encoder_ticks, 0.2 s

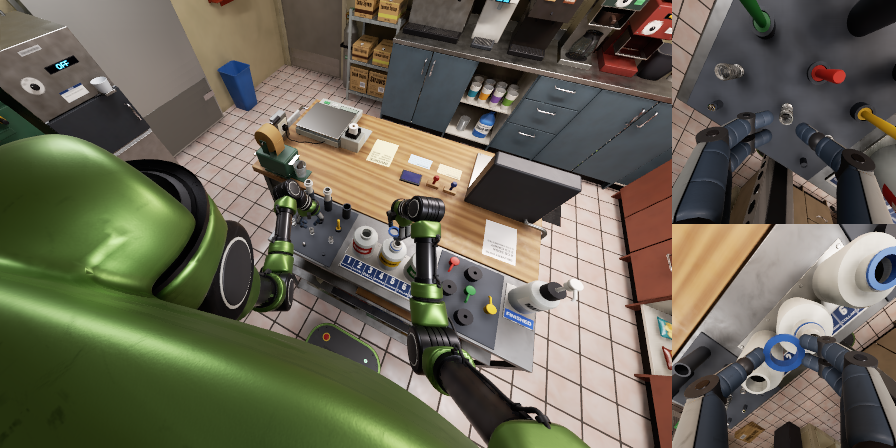R joints -25 16 95 16 -77 156, 550 33 200, -2 -3 -100, -63 -78 3, 36, tips 0 -28 145, 12 24 147, -12 26 146. L joints 29 5 92 37 -92 98, 477 373 86, -3 5 -100, 56 -83 -5, 25, tips 0 22 145, 12 -20 147, -12 -20 146. Torso joints 832. Base. Camera 93 34 933, 44 24 -86, 48 -88 0
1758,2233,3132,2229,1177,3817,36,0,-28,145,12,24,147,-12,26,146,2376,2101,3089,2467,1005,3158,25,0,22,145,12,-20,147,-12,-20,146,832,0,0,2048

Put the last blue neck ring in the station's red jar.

1664,2239,3126,2184,1196,3896,21,0,-12,140,12,10,142,-12,11,142,2377,2101,3089,2467,1005,3157,24,0,22,145,12,-20,146,-12,-20,146,832,0,0,2048
